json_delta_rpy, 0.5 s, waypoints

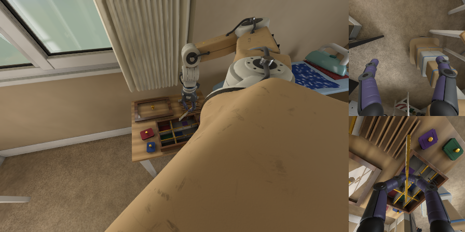R 217 -475 127, -6 -1 -100, -98 19 6, 0, tips 0 -8 145, 0 7 146. L 329 290 320, 0 0 -100, 0 -100 0, 126, tips 0 75 146, 0 -74 147. Base. Head -58 54. Camera 56 -64 655, 31 -50 -81, -85 -53 0

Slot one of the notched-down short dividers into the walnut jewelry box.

{"right": {"position": {"x": -22.2, "y": 84.1, "z": -5.2}, "rotation": {"roll": -0.2, "pitch": 0.3, "yaw": 46.5}, "thumb": {"thumb_x": 0.0, "thumb_y": 20.1, "thumb_z": -11.5}, "index": {"index_x": 0.0, "index_y": -30.1, "index_z": -19.2}}, "left": {"position": {"x": 0.4, "y": 0.7, "z": -0.1}, "rotation": {"roll": -0.2, "pitch": 0.0, "yaw": -0.1}}, "head": {"pan": 0.1, "tilt": 0.0}}
